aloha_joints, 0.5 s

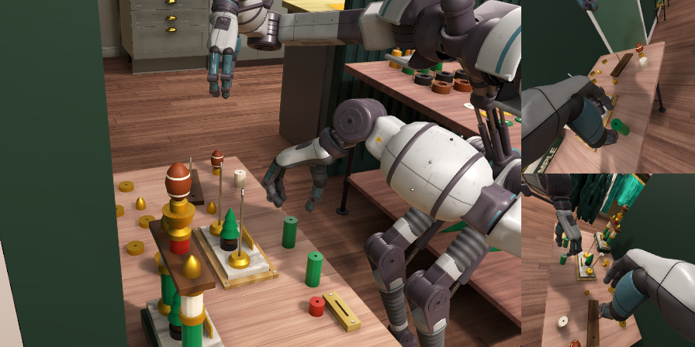R joints 96 57 -46 118 88 -79 1, 654 -182 296, 0 0 -100, 58 82 1, 47, tips 21 24 153, 34 91 155, 9 92 155. L joints 79 54 -53 131 60 -71 22, 593 103 121, 0 -1 -100, -70 71 0, 46, tips 21 -25 153, 34 -91 155, 9 -91 154. Torso joints 379. Base. Camera 1096 944 698, -39 -79 -47, -91 41 6
[1.385, 0.936, -0.920, 2.278, 1.041, -1.240, 0.378, 0.39, 0.021, -0.025, 0.153, 0.034, -0.091, 0.155, 0.009, -0.091, 0.154, 1.677, 0.988, -0.796, 2.061, 1.528, -1.381, 0.014, 0.40, 0.021, 0.024, 0.153, 0.034, 0.091, 0.155, 0.009, 0.092, 0.155, 0.379, 0.000, 0.000, 0.000]

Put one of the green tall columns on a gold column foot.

[1.361, 0.936, -0.929, 2.269, 1.022, -1.220, 0.371, 0.39, 0.021, -0.024, 0.153, 0.034, -0.091, 0.155, 0.009, -0.091, 0.154, 1.678, 0.987, -0.797, 2.060, 1.528, -1.382, 0.015, 0.40, 0.021, 0.024, 0.153, 0.034, 0.091, 0.155, 0.009, 0.091, 0.155, 0.379, 0.000, 0.000, 0.000]
